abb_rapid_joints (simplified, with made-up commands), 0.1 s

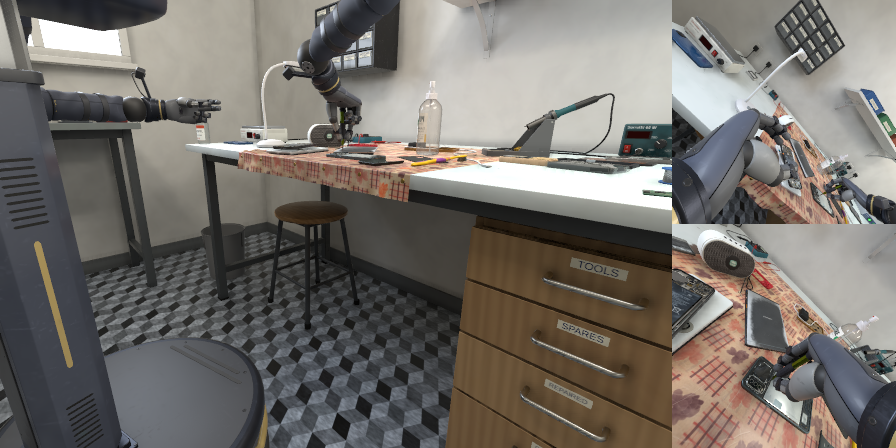R joints 69 47 -103 110 15 -65 96, 548 -191 819, 16 -1 -99, 98 -10 16, 5, tips 15 35 124, 24 57 126, 6 54 125, -10 41 64, -21 39 58. L joints -17 27 7 103 120 -36 -3, 471 229 904, 29 -96 0, -96 -29 0, 35, tips 15 -22 124, 24 -72 125, 6 -72 125, -10 -40 66, -22 -39 59. Torso joints 703. Base. Camera -283 -670 856, 82 49 -29, 52 -86 0
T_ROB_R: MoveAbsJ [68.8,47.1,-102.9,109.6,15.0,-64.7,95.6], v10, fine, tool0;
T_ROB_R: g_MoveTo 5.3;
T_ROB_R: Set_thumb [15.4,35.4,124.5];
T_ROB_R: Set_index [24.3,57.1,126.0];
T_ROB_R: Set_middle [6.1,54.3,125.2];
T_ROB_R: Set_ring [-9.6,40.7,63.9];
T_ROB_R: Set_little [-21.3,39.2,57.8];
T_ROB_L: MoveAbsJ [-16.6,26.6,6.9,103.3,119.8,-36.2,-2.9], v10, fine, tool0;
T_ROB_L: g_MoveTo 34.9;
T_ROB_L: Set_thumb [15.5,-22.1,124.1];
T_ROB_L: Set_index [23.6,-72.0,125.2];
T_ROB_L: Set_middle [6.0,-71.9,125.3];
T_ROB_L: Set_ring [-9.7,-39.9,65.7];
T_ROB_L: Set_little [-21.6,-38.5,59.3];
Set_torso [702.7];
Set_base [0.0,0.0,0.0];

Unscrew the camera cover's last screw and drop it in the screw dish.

T_ROB_R: g_MoveTo 0.0;
T_ROB_R: Set_thumb [16.4,43.5,122.5];
T_ROB_R: Set_index [23.3,52.0,124.0];
T_ROB_R: Set_middle [6.1,51.2,124.3];
T_ROB_R: Set_ring [-9.5,40.7,60.8];
T_ROB_R: Set_little [-21.4,40.2,55.7];
T_ROB_L: g_MoveTo 34.6;
T_ROB_L: Set_thumb [15.6,-22.1,124.4];
T_ROB_L: Set_index [23.6,-71.5,125.2];
T_ROB_L: Set_middle [6.0,-72.0,125.3];
T_ROB_L: Set_ring [-9.8,-39.9,65.7];
T_ROB_L: Set_little [-21.4,-39.0,58.7];
